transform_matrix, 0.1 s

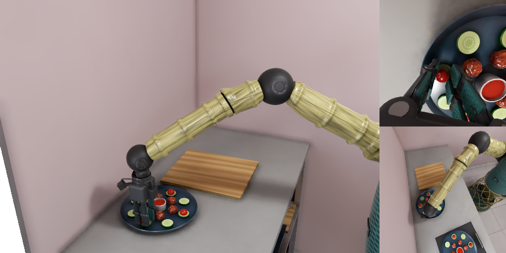R 896 81 839, 0 -1 -100, -10 -99 1, 24. Base. Camera 384 1049 1659, 31 -86 -41, -94 -33 -1
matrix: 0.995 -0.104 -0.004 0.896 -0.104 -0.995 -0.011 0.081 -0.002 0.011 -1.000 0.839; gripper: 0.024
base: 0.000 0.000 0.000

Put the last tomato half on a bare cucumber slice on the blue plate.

matrix: 0.995 -0.104 -0.003 0.896 -0.104 -0.995 -0.011 0.081 -0.002 0.011 -1.000 0.837; gripper: 0.021
